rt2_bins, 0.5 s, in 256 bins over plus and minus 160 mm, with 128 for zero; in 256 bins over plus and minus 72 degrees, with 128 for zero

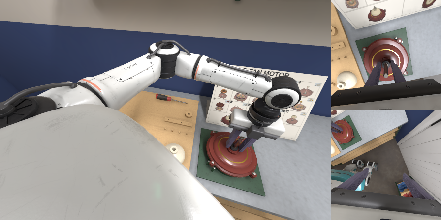R 272 -379 430, 0 0 -100, 0 -100 0, 128. L 476 59 91, 0 0 -100, 47 -88 0, 36. Base. Head 49 46. Camera 123 61 527, 45 53 -72, 76 -65 0

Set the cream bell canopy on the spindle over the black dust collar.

0 128 128 128 128 128 128 0 126 130 186 128 128 128 178 128 128 128 128 128
